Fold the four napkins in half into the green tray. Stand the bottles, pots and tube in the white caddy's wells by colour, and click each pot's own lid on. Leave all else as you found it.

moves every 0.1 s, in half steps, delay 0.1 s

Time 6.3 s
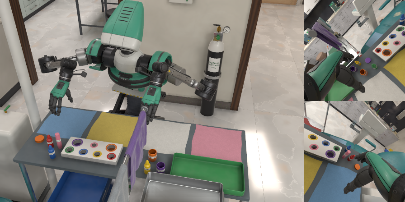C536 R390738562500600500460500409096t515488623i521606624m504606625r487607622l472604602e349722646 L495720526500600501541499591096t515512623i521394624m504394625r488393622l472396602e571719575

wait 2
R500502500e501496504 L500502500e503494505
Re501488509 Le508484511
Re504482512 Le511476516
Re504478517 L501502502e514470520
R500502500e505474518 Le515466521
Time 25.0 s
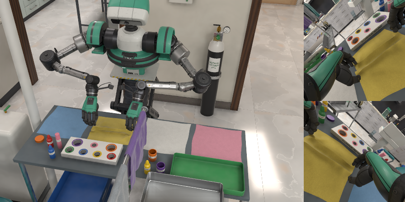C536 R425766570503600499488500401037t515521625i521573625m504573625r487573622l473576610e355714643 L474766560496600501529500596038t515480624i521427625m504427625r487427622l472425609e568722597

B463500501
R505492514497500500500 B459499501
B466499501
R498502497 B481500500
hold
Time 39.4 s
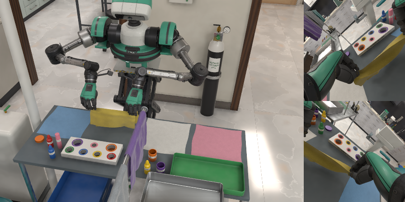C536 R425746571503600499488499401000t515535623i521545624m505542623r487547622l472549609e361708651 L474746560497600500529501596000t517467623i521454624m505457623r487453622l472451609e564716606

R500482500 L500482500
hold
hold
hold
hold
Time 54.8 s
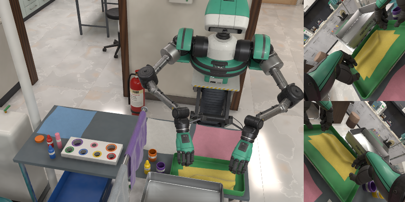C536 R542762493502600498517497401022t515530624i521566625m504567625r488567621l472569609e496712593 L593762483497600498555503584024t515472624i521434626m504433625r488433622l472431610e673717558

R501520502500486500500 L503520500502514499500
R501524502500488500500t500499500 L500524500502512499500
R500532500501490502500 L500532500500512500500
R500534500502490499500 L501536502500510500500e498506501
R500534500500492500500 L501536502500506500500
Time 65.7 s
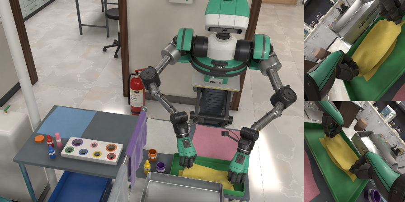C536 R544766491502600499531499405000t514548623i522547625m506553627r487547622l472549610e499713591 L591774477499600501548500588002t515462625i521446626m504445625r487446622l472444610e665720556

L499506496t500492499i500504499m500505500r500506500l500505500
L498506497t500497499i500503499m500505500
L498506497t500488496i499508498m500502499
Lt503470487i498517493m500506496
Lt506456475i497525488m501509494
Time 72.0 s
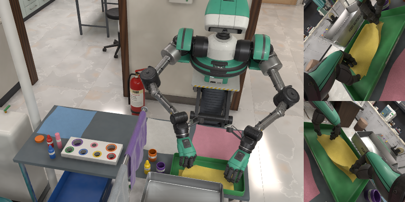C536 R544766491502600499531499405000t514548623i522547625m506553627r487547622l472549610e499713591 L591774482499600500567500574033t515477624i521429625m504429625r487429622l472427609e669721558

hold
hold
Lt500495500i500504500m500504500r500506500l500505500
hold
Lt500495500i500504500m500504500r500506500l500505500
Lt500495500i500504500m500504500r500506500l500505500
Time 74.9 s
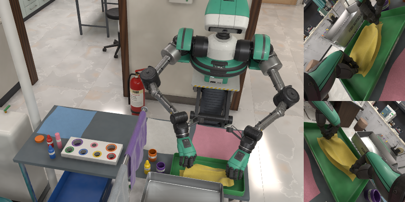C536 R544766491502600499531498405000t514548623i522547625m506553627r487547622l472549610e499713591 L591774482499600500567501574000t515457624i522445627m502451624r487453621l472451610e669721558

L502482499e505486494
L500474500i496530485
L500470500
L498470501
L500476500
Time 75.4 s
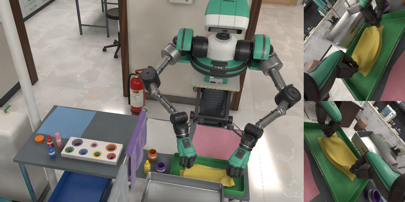C536 R544766491502600499531499405000t514548623i522547625m506553627r487547622l472549610e499713591 L591770482499600500567501574000t515454624i523443627m502452624r487453621l472451610e670718557

L500482500
hold
hold
hold
R501492502 L500490503
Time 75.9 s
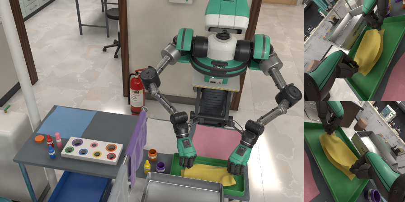C536 R544766491502600499531499405000t514548623i522547625m506553627r487547622l472549610e499713591 L591766482499600500567501574000t515454624i523443627m502452624r487453621l472451610e670717556

R500484503 L500482503
R500474503 L501474502
R499470506 L502472503
R499468506 L502468503
R499466506 L502468503
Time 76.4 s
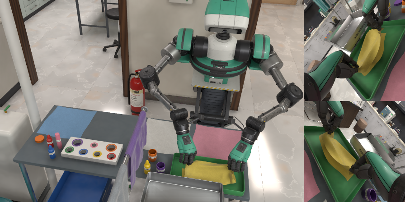C536 R544761491502600499531498405000t514548623i522547625m506553627r487547622l472549610e498711591 L591761482499600500567501574000t515454624i523443627m502452624r487453621l472451610e671716556

R499466506 L502468503
R498470504 L502470503
R500474503 L502472503
R500480503 L502480503
R500488503 L501488502
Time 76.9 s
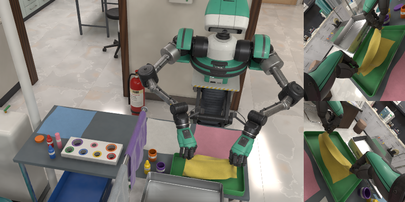C536 R543753493502600499531498405000t514548623i522547625m506553627r487547622l472549610e496709591 L592753483499600500567501574000t515454624i523443627m502452624r487453621l472451610e672713555

hold
hold
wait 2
R510504500 L500500500
R521510502e505498497 L500502500
R528516502 L500504500
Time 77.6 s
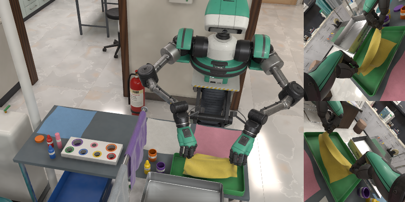C536 R544752493502600499531499405000t514548623i522547625m506553627r487547622l472549610e496708591 L592752483499600500567500574000t515454624i523443627m502452624r487453621l472451610e673713555

R531516503 L500506500
R535522505 L500506503
R537526504 L498506501
R539528504 L500506500
R539530504 L500508500
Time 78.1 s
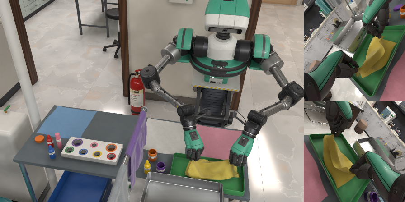C536 R551757493502600499531499405000t514548623i522547625m506553627r487547622l472549610e500710589 L591753483499600500567500574000t515454624i523443627m502452624r487453621l472451610e672713556

R538534505 L501508502
R535536508 L501506502
R532536507 L500506500
R529538507 L500506500
R522536504 L500506500
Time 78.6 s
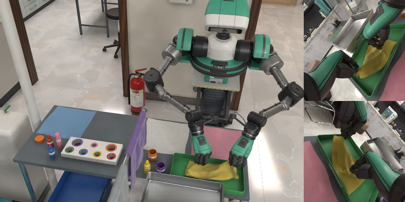C536 R562766495502600499531499405000t514548623i522547625m506553627r487547622l472549610e504714588 L591755483499600500567501574000t515454624i523443627m502452624r487453621l472451610e672714556

R514534502 L500504500
R507530500 L500504500
R504524499
R503514500
R500510503500500500500 L500500500
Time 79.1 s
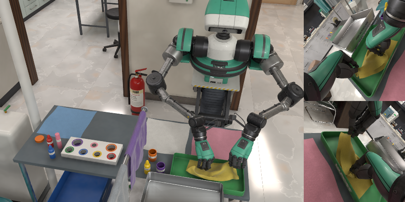C536 R566774495502600499531499405000t514548623i522547625m506553627r487547622l472549610e507718587 L591757483499600500567500574000t515454624i523443627m502452624r487453621l472451610e672714556

hold
hold
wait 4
L500502497
hold
hold
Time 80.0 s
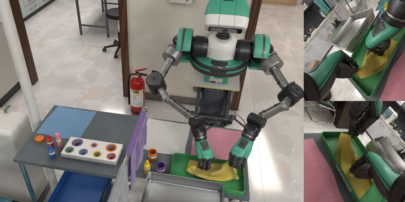C536 R566774495502600498531498405000t514548623i522547625m506553627r487547622l472549610e507718587 L592757483499600500567501574000t515454624i523443627m502452624r487453621l472451610e672714556

hold
R497500502e494492499 L500498500
R494488502 L500496500
R488476501 L499496498
R487466502 L500494500
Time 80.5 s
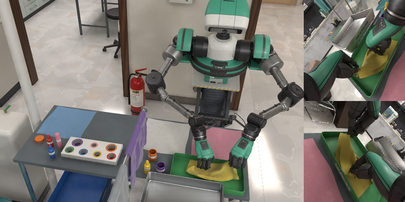C536 R565773495502600499531498405000t514548623i522547625m506553627r487547622l472549610e506717587 L592757483499600500567500574000t515454624i523443627m502452624r487453621l472451610e672715556

R482468503 L501492502
R478470503 L500492500
R469474505 L500494500
R459480507 L500494500
R452486509 L500492500
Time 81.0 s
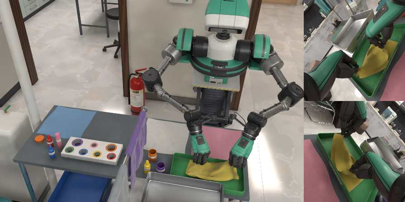C536 R559766496502600499531498405000t514548623i522547625m506553627r487547622l472549610e502714589 L592755483499600500567501574000t515454624i523443627m502452624r487453621l472451610e672714556

R452490509 L498492501
R470500506 L498492501
R491512504 L500494500
R507528500 L503494500
R514538500 L503494500
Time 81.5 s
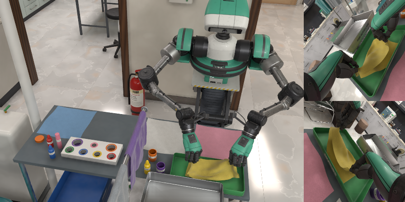C536 R551766498502600499531498405000t514548623i522547625m506553627r487547622l472549610e497714593 L591754483499600500567501574000t515454624i523443627m502452624r487453621l472451610e672713555

R517540500 L500494500
R513534501 L498494501
R510526500e508504497
R507520500 L500496500
R503510500
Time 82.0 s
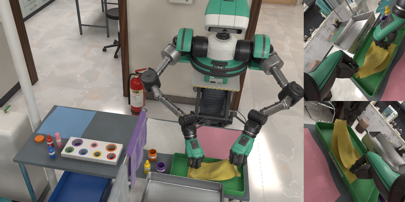C536 R555774497502600499531498405000t513548623i522547625m506553627r487547622l472549610e500717592 L591752483499600500567501574000t515454624i523443627m502452624r487453621l472451610e672713555

hold
hold
hold
L500500500
Lt505465480i496527488m503508496
L502498499t504472485i497523490m503506497
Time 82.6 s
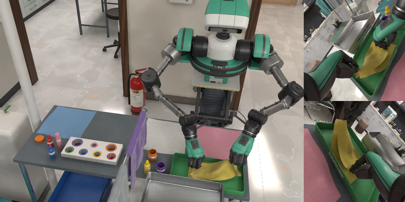C536 R555774497502600498531498405000t513548623i522547625m506553627r487547622l472549610e500717592 L591752483499600500567501574000t515454624i523443627m502452624r487453621l472451610e672713555

L505498497t502480491i497519493m501504498
L507496495t501485494i497517494m500504498
L509496496t500488496i498516495m500503499
Ri496477487 L509494496t500490496i498515495
L509494496t500491497i499514496m500502499
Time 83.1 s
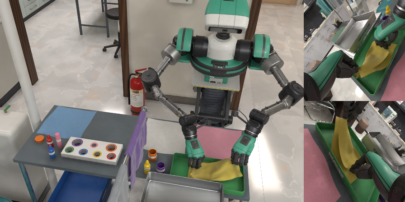C536 R555774497502600498531498405000t513548623i522547625m506553627r487547622l472549610e500717592 L593751482499600500567501574000t516455624i521442628m504450625r487453621l472451610e673712555

L509494496t500492497
L509494496t499492497i499513496
L508494494t499492497
L507496495t499492497i499511496
hold
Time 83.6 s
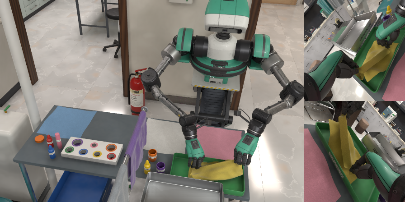C536 R555774497502600498531498405000t513548623i522547625m506553627r487547622l472549610e500717592 L595750482499600500567501574000t516458625i522445627m503451625r487453621l472451610e674712556

Lt500491497i498508497
Lm501501500
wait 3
R498492501 L498496501
R500476500502500503500 L496492505
R496464501 L497486507
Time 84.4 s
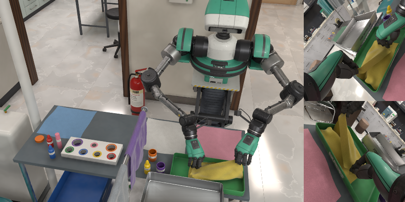C536 R555774498502600498531498405000t513549623i522547625m506554627r487547622l472549610e500717592 L596750482499600500567501574000t515459625i521447626m504450625r487453621l472451610e674712556

R493460505 L500484507
R489458505502500499500 L501482509
R491456504 L501482509e509488499
R488452504 L501480509
R486450505 L501480509
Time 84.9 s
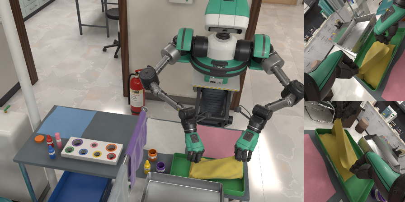C536 R553764498501600500531499405000t513549623i522547625m506554627r487547622l472549610e498713592 L595745483499600500567501574000t515459625i521447626m504450625r487453621l472451610e676710556

R488446504 L501478512
R488442504 L499476513
R488438504e487470502 L499476513
R489438505 L498476514
R489438505 L498476514
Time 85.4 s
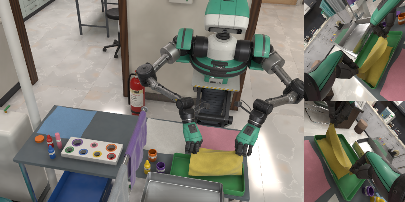C536 R550749499501600499531499405000t513549623i522547625m506554627r487547622l472549610e494707593 L595740486499600500567501574000t515459625i521447626m504450625r487453621l472451610e677708556

R489438505 L496474512
R491438504 L495472513
R492444506 L494470512
R492450506 L494466512
R493456507 L492462510
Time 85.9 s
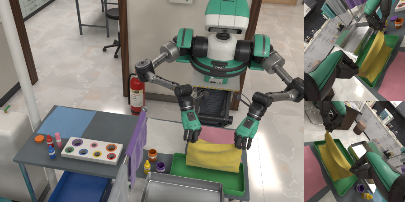C536 R547733500501600500531499405000t513549623i522547625m506554627r487547622l472549610e492701593 L594733490499600500567501574000t515459625i521447626m504450625r487453621l472451610e678706555

R493460507 L493462507
R493462507 L493462507
R495466506 L495466506
R496468508 L495466506
R496472508e495482503 L496472505
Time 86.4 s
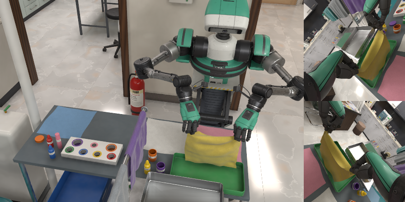C536 R545723502501600500531499405000t513549623i522547625m506554627r487547622l472549610e491697593 L592723492499600500567501574000t515459625i521447626m504450625r487453621l472451610e676702554

R496472505 L496474505
R498476504 L496476505
R498482504 L496480505
R497488502
hold
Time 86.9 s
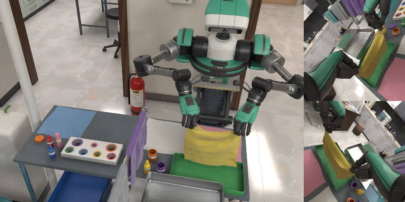C536 R544717503501600500531499405000t513549623i522547625m506554627r487547622l472549610e491694594 L591717493499600500567500574000t515459625i521447626m504450625r487453621l472451610e675700553

hold
hold
L501498502
hold
hold
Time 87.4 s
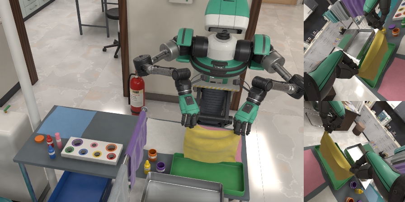C536 R544716503501600500531499405000t513549623i522547625m506554627r487547622l472549610e491694594 L591716493499600500567500574000t515459625i521447626m504450625r487453621l472451610e675699553

hold
hold
hold
hold
hold
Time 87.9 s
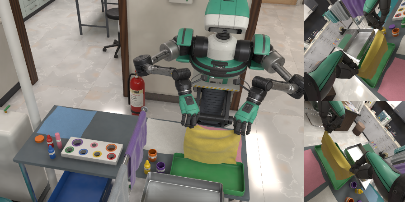C536 R544716503501600500531499405000t513549623i522547625m506554627r487547622l472549610e491694594 L591716493499600500567500574000t515459625i521447626m504450625r487453621l472451610e675699553

hold
hold
hold
hold
hold
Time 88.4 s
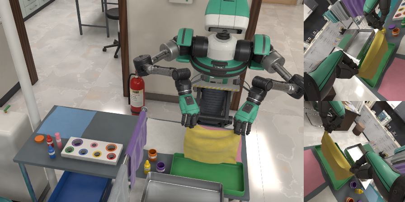C536 R544716503501600500531499405000t513549623i522547625m506554627r487547622l472549610e491694594 L591716493499600500567500574000t515459625i521447626m504450625r487453621l472451610e675699553

hold
hold
hold
hold
hold
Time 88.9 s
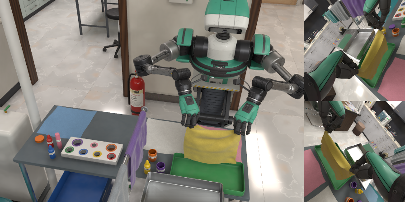C536 R544716503501600500531499405000t513549623i522547625m506554627r487547622l472549610e491694594 L591716493499600500567500574000t515459625i521447626m504450625r487453621l472451610e675699553

hold
R498506501 L498506501
R497514502 L497514502
R495520503 L495522503
R497520502 L496522501e505504504
R496522498 L497524500
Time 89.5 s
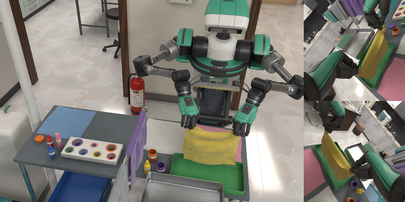C536 R543719504501600500531499405000t513549623i522547625m506554627r487547622l472549610e490695594 L591719493499600500567500574000t515459625i521447626m504450625r487453621l472451610e675701553

R498522494 L499524498
R496526488 L497528492
R496526481 L496526483
R496526476 L497528478
R496526476 L496528476
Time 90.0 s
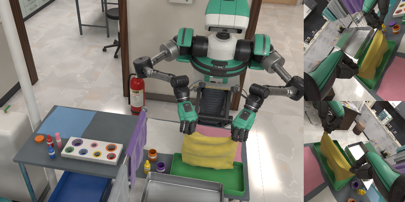C536 R542725501501600500531499405000t513549623i522547625m506554627r487547622l472549610e491697594 L590726492499600500567500574000t515459625i521447626m504450625r487453621l472451610e674703553

R493526476 L494526475
R494524475 L494526475
R496526473 L493528473
R495526472 L492528471
R495526472 L494528470
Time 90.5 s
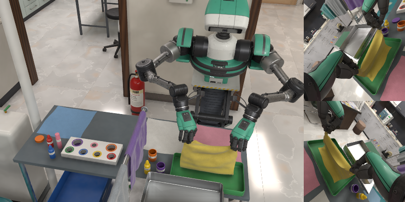C536 R541732494501600500531500405000t513549623i522547625m506554627r487547622l472549610e494700591 L588733485499600500567500574000t515459625i521447626m504450625r487453621l472451610e670705553

R493526473 L495528472
R493526473 L495528472
R493526473 L493526473
R494526475 L494526475
R496526476 L494526475
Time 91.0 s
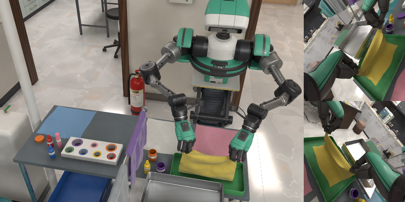C536 R539739487502600500531500405000t513549623i522547625m506554627r487547622l472549610e499702587 L587741477499600501567500574000t515459625i521447626m504450625r487453621l472451610e664707552

R496524476 L496524476
R497522478 L496522476
R495520479 L495520479
R495518482 L496518481
R496516483 L497516482
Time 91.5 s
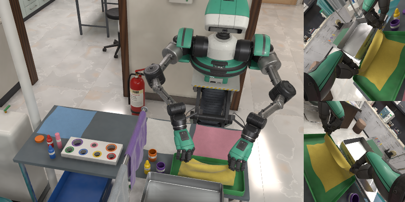C536 R538746481502600500531500405000t513549623i522547625m506554627r487547622l472549610e505704584 L586747471499600501567500574000t515459625i521447626m504450625r487453621l472451610e657707551

R497514485 L499516484
R498512487 L495514486
R498510490 L496512488
R498506494
hold
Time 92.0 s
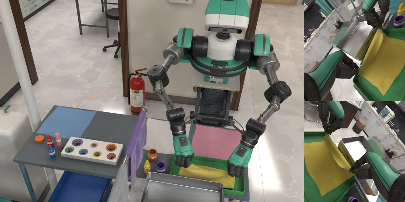C536 R537750477501600500531500405000t513549623i522547625m506554627r487547622l472549610e509704581 L584752466499600500567500574000t515459625i521447626m504450625r487453621l472451610e652707551

hold
hold
L500500500
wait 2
R502504503 L501502504
R505508507 L502506506
